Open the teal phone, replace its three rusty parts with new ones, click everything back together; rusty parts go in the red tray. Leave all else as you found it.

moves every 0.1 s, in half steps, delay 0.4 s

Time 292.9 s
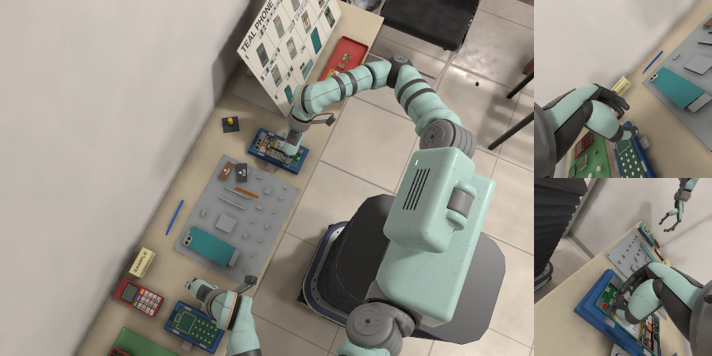C573 R515808356494600494454492411000t515530591i516546592m506537556e591779409 L460782260500600500590500457030t512482604i520439605m505439605e506730179

Rm500500504
Rm500500505
hold
hold
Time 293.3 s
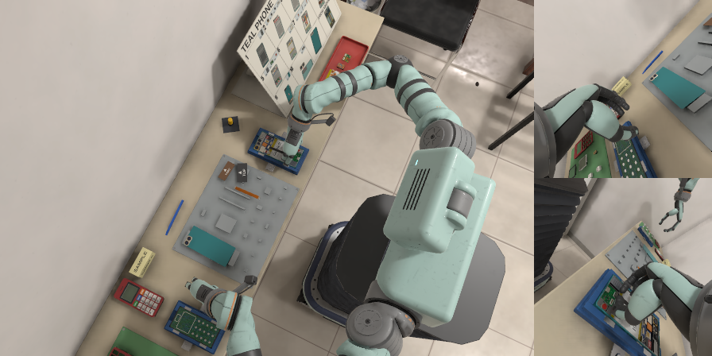C573 R515808356494600494454492411002t515528591i516549592m506537556e591779409 L460782260500600500590500457030t512482604i520439605m505439605e506730179

hold
Rm500500501
hold
hold
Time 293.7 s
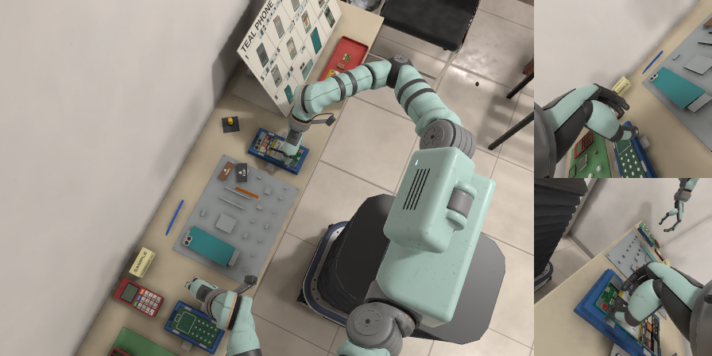C573 R515808356494600494454492411007t515525591i515554592m506536562e591779409 L460782260500600500590500457030t512482604i520439605m505439605e506730179

hold
R497488503500506500500t499495500i499505499e499504498
R494482505500516500500t499493501i499507500
R495486504500524500500t499494500i499506500
R497492503499532498500
R499496503499536498500
R499496503499536498500
R498496501501536497500
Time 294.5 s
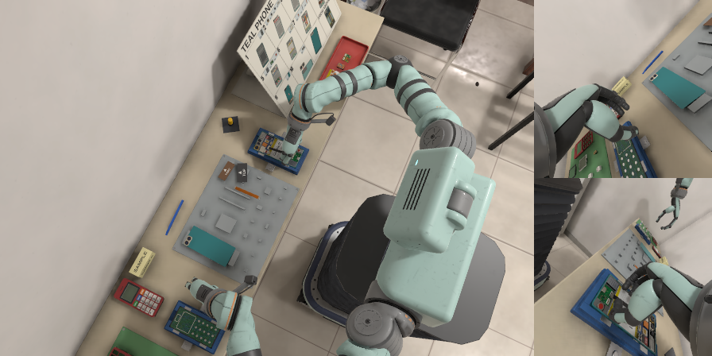C573 R514806357494600495449492414013t514521591i514558592m506536562e591779409 L460782260500600500590500457030t512482604i520439605m505439605e506730179

R498496501501536497500
R499496503499536498500
R497498503499536498500
R497498503501536497500
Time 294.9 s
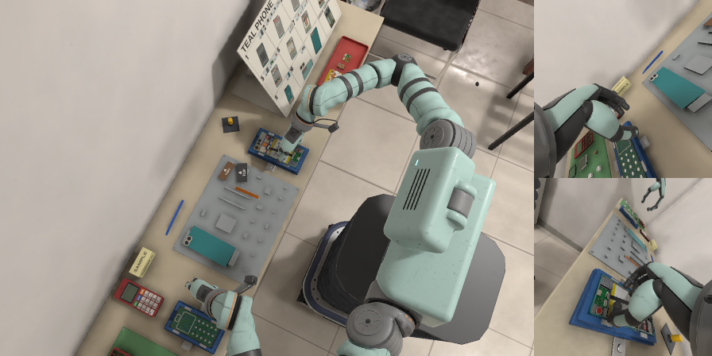C573 R513805358494600496429493430018t513518591i514560592m506536562e594778410 L460782260500600500590500457030t512482604i520439605m505439605e506730179

R497496503501536497500e490508493
R496496502499536498500
R496496502499536498500
R497496503501536497500
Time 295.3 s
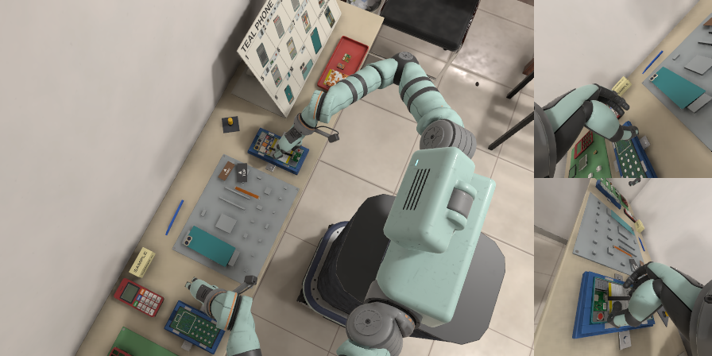C573 R512805358495600498412495452018t513518591i514561592m506536562e594777410 L460782260500600500590500457030t512482604i520439605m505439605e506730179

R495496504501536497500
R496496502499536498500
R497496503499538498500
R495496504501536497500
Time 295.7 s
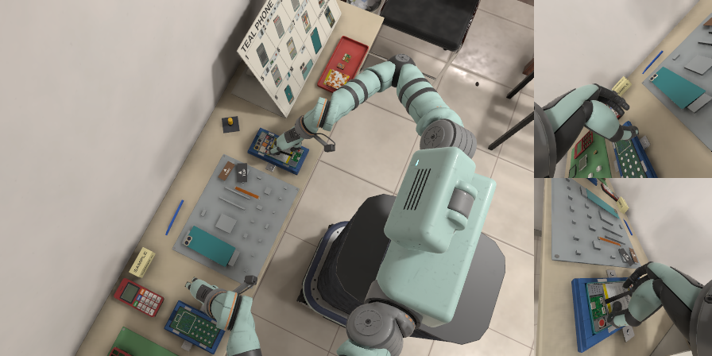C573 R511805359497600499402497479018t513518591i514561592m506536562e592778409 L460782260500600500590500457030t512482604i520439605m505439605e505730179

R497498503501536497500
R497498503499536498500
R497496503499536498500
R497496503501530497500
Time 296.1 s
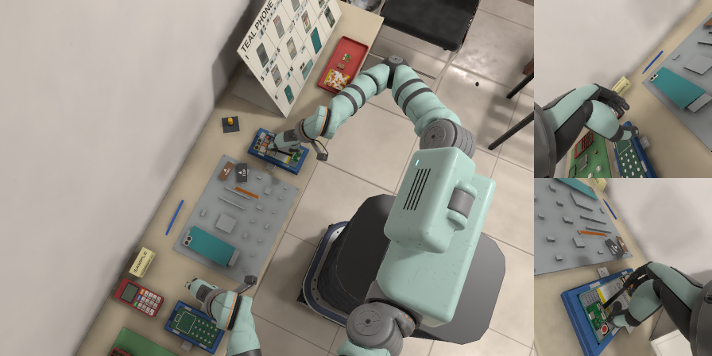C573 R510805360498600499400498507018t513518591i514561592m506536562e588778408 L460782260500600500590500457030t512482604i520439605m505439605e506730179

R497496503502522499500
R501496502500512500500
R502496499500504500500
hold
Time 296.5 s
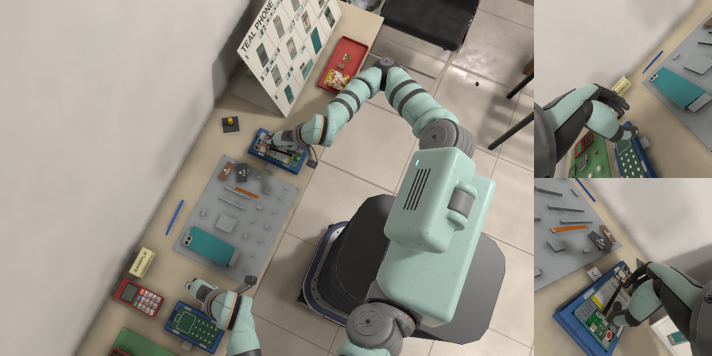C573 R508805361500600499406500534018t513518591i514561592m506536562e581778406 L460782260500600500590500457030t512482604i520439605m505439605e505730179

R503498501
hold
R502502499501494502500
R503506497503488505500
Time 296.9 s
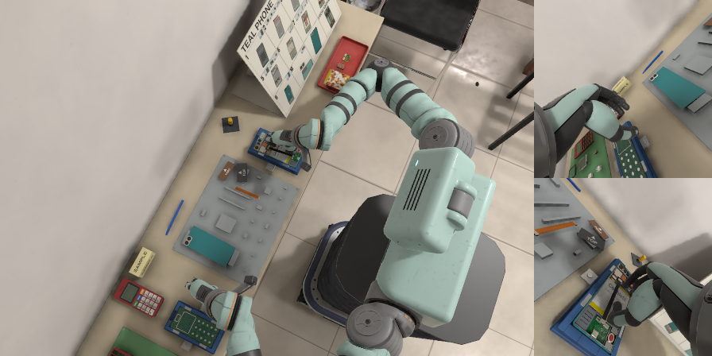C573 R508804361501600500410501544018t513518591i514561592m506536562e578777405 L460782260500600500590500457030t512482604i520439605m505439605e506730179

R503508497501488506500
R503508497501488506500
R503506497
R502504499
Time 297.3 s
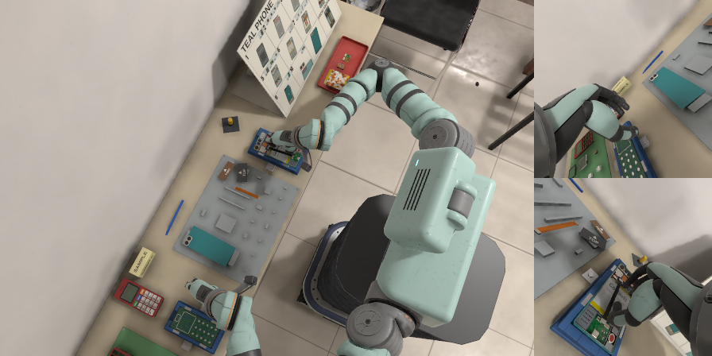C573 R508805361500600501409499541018t513518591i514561592m506536562e579778405 L460782260500600500590500457030t512482604i520439605m505439605e506730179

R502504499500498500500
R502502499500500500500
R502500499500512500500
R502500499500520500500t501500500
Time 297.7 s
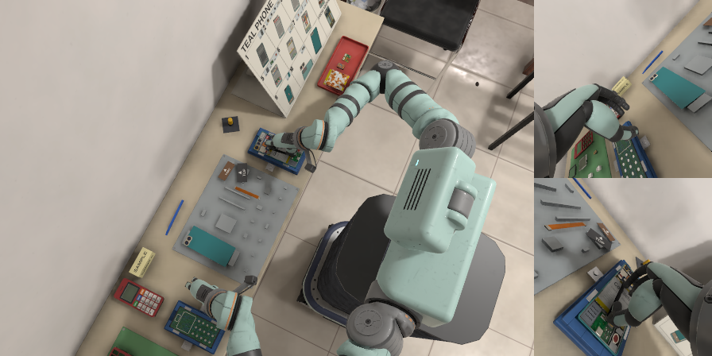C573 R508807361496600501406496535018t513518591i514561592m506536562e582780405 L460782260500600500590500457030t512482604i520439605m505439605e506730179

R502500499500516500500
hold
R503502501
R503506501
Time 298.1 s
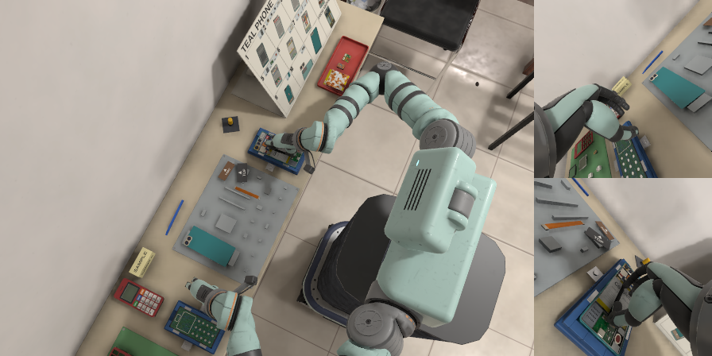C573 R508808361496600502408496539018t513518590i514561592m506536562e581781405 L460782260500600500590500457030t512482604i520439605m505439605e505730179

R502508499
R502510499
hold
Ri500499500
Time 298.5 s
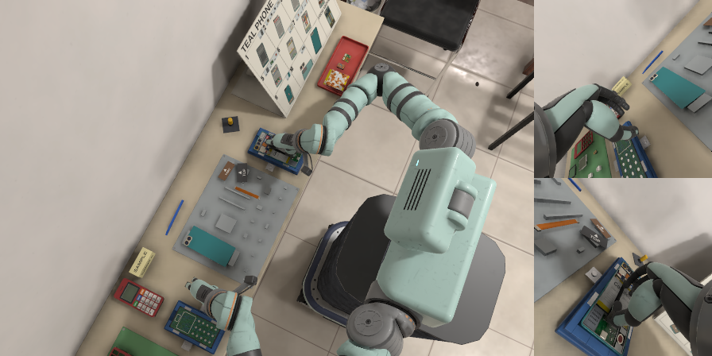C573 R508808361496600502410496544018t514518590i514561591m506536562e580781404 L460782260500600500590500457030t512482604i520439605m505439605e505730179

R500504500t501499502
R502496499
R502484499
R502472499
R503474501
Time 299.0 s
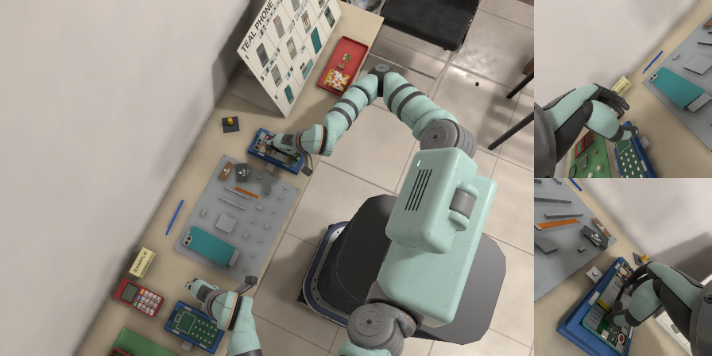C573 R508808361496600502410496544017t513519589i514561591m506536562e580781404 L460782260500600500590500457030t512482604i520439605m505439605e505730179

Rt500500499
hold
hold
R502488499500490500500t500503500i500498500e505502502
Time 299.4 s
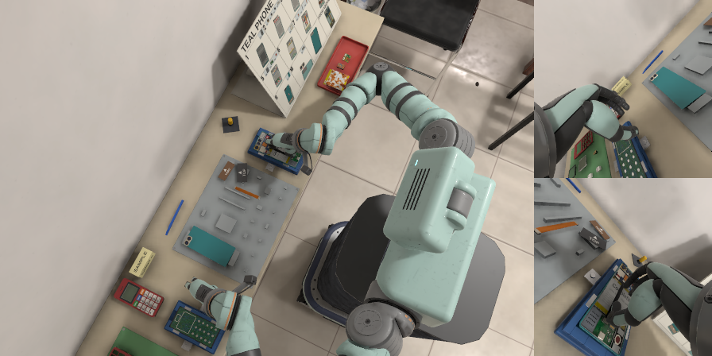C573 R507806361497600502410496544018t514518591i514560591m506536562e579780404 L459782260500600500590500457030t512482604i520439605m505439605e505730179

R501478497500478500500t500505500i501495500
R497478488500470500500
R493482479500466500500i500496500
R491488476500464500500t500502500
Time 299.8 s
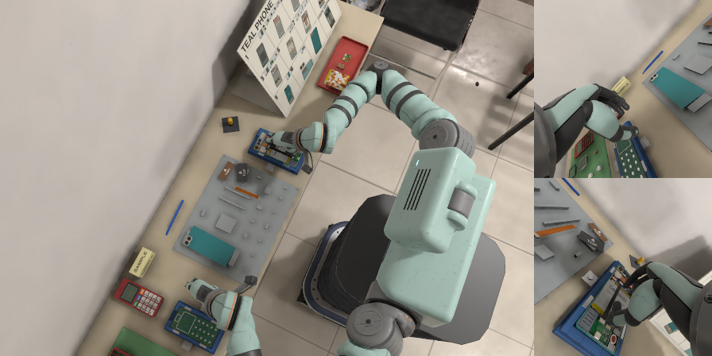C573 R508804361496600502410496544018t514518590i514560591m506536562e579779405 L460782260500600500590500457030t512482604i520439605m505439605e506730179

R492492477500464500500t500502500
R492494477498464501500t500500499i501498499
R491496476498464501500t501509496i502490496m500500498
R489496472501464502500t500501499i500498499m499500500
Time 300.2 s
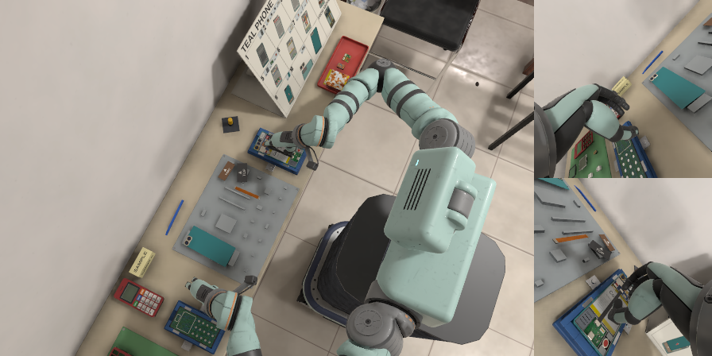C573 R506800358496600501403496524011t514522591i515555591m506536562e579778405 L460782260500600500590500457030t512482604i520439605m505439605e506730179

R488496470501464502500t501508497i501493497m500500498
R488498470500466500500t500497502i499506503m500500501
R488498470500466500500
R488496470498464501500
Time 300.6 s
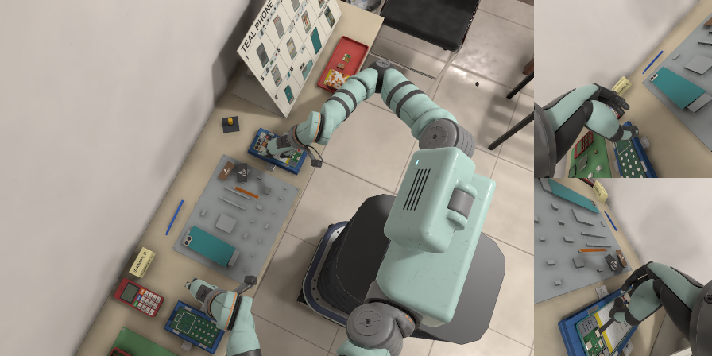C573 R504800353497600500400497496006t515525589i515551590m506537562e579778405 L460782260500600500590500457030t512482604i520439605m505439605e506730179

R487496471498464501500
R488496470500464500500e474510481
R488498470500464500500e474510481
R488498470500464500500
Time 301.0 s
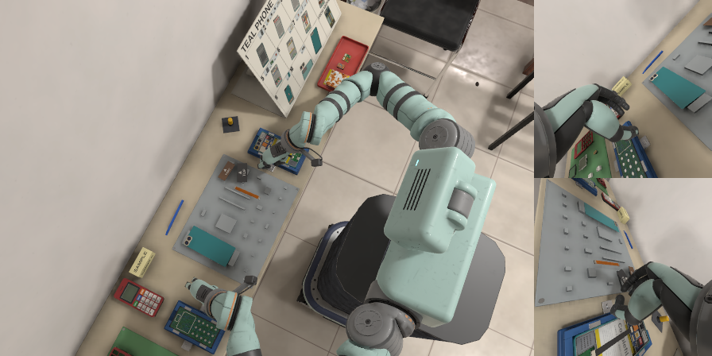C573 R501800346496600500405496470004t515527589i515552591m505536562e575779403 L460782260500600500590500457030t512482604i520439605m505439605e506730179

R488496470500464500500
R489498472500464500500
R489498472499466503500
R491500476499466503500
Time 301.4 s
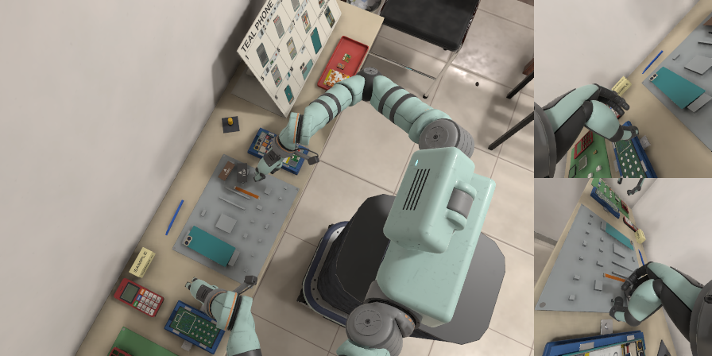C573 R497800339497600498417497445007t515525590i515554592m505536562e570780400 L460782260500600500590500457030t512482604i520439605m505439605e506730179

R493502479500466500500
R493504479500470500500
R491510480500476500500
R493524485500486500500
